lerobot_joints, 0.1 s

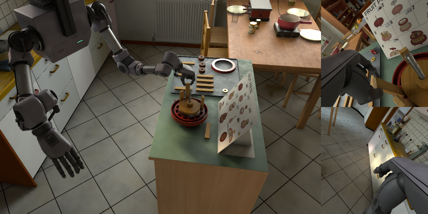R joints 41 28 99 29 -102 4, 592 -425 1182, 0 0 -100, 100 0 0, 96, tips 15 -12 123, 26 105 124, 5 106 125, -16 106 122, -40 102 103. L joints 21 7 90 -27 -89 46, 542 416 985, -5 9 -99, -59 -81 -5, 11, tips 15 -28 125, 22 -64 126, 5 -45 64, -12 -43 57, -28 -40 52. Torso joints 784. Base. Camera 1206 -638 1929, -47 57 -67, 78 62 -3
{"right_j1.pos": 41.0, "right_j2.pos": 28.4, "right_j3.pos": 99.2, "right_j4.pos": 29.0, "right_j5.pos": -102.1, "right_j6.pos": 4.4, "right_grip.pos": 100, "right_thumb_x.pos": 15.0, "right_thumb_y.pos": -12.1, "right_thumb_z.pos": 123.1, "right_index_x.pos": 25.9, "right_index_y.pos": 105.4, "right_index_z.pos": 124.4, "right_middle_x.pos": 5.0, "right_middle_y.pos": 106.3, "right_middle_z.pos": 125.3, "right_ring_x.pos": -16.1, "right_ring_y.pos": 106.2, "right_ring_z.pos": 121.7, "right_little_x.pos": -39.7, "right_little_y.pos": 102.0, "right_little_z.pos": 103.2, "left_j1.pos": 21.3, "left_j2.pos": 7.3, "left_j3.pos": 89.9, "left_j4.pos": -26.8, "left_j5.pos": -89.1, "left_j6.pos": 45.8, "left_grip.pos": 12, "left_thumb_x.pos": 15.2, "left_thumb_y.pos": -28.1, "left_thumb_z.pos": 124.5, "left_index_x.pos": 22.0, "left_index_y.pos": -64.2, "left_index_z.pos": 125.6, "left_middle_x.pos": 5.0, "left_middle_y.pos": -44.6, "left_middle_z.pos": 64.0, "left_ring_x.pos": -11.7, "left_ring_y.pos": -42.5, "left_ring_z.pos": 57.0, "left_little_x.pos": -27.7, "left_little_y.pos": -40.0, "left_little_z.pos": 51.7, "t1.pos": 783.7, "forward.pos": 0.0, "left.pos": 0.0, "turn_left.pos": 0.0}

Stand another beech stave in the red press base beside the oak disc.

{"right_j1.pos": 41.1, "right_j2.pos": 28.4, "right_j3.pos": 99.2, "right_j4.pos": 29.0, "right_j5.pos": -102.1, "right_j6.pos": 4.4, "right_grip.pos": 100, "right_thumb_x.pos": 15.0, "right_thumb_y.pos": -12.0, "right_thumb_z.pos": 123.1, "right_index_x.pos": 25.9, "right_index_y.pos": 105.4, "right_index_z.pos": 124.4, "right_middle_x.pos": 5.0, "right_middle_y.pos": 106.3, "right_middle_z.pos": 125.3, "right_ring_x.pos": -16.1, "right_ring_y.pos": 106.2, "right_ring_z.pos": 121.8, "right_little_x.pos": -39.7, "right_little_y.pos": 102.0, "right_little_z.pos": 103.2, "left_j1.pos": 20.7, "left_j2.pos": 6.7, "left_j3.pos": 88.1, "left_j4.pos": -28.1, "left_j5.pos": -87.0, "left_j6.pos": 47.4, "left_grip.pos": 0, "left_thumb_x.pos": 16.9, "left_thumb_y.pos": -35.4, "left_thumb_z.pos": 123.2, "left_index_x.pos": 21.0, "left_index_y.pos": -57.1, "left_index_z.pos": 123.5, "left_middle_x.pos": 5.0, "left_middle_y.pos": -44.8, "left_middle_z.pos": 64.2, "left_ring_x.pos": -11.8, "left_ring_y.pos": -42.8, "left_ring_z.pos": 57.2, "left_little_x.pos": -27.7, "left_little_y.pos": -40.0, "left_little_z.pos": 51.8, "t1.pos": 783.7, "forward.pos": 0.0, "left.pos": 0.0, "turn_left.pos": 0.0}
